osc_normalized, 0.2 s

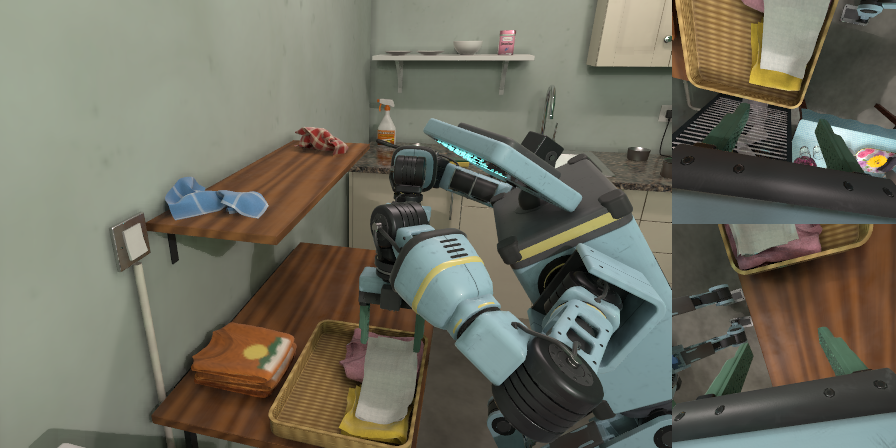R 428 11 995, 1 11 -99, 100 -1 1, 80. L 405 389 1008, 1 10 -100, -100 1 -1, 80. Base. Camera 320 1062 1491, 24 -90 -37, -97 -26 -1

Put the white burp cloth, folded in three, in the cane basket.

[0.033, -0.129, 0.075, -0.025, 0.006, 0.001, -0.45, 0.023, 0.024, 0.091, -0.016, 0.021, 0.000, -0.45, 0.000, 0.000, 0.000]
